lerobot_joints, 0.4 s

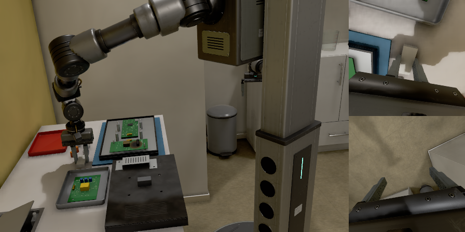R joints 11 10 27 86 20 -101 0, 425 -503 24, 0 0 -100, 74 68 0, 110. L joints 61 57 -101 75 -51 -6 74, 445 512 13, 0 0 -100, 55 83 0, 30. Torso joints 831. Base. Camera -717 955 645, 73 -57 -37, -63 -77 -6
{"right_j1.pos": 10.7, "right_j2.pos": 9.7, "right_j3.pos": 26.6, "right_j4.pos": 86.3, "right_j5.pos": 19.9, "right_j6.pos": -100.9, "right_j7.pos": -0.1, "right_grip.pos": 100, "left_j1.pos": 60.7, "left_j2.pos": 56.6, "left_j3.pos": -101.3, "left_j4.pos": 74.5, "left_j5.pos": -51.3, "left_j6.pos": -6.2, "left_j7.pos": 73.8, "left_grip.pos": 27, "t1.pos": 831.1, "forward.pos": 0.0, "left.pos": 0.0, "turn_left.pos": 0.0}

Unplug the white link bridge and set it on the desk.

{"right_j1.pos": 10.7, "right_j2.pos": 9.7, "right_j3.pos": 26.6, "right_j4.pos": 86.3, "right_j5.pos": 19.9, "right_j6.pos": -100.9, "right_j7.pos": -0.1, "right_grip.pos": 100, "left_j1.pos": 60.6, "left_j2.pos": 56.6, "left_j3.pos": -101.3, "left_j4.pos": 74.5, "left_j5.pos": -51.4, "left_j6.pos": -6.2, "left_j7.pos": 73.8, "left_grip.pos": 42, "t1.pos": 831.2, "forward.pos": 0.0, "left.pos": 0.1, "turn_left.pos": 0.0}
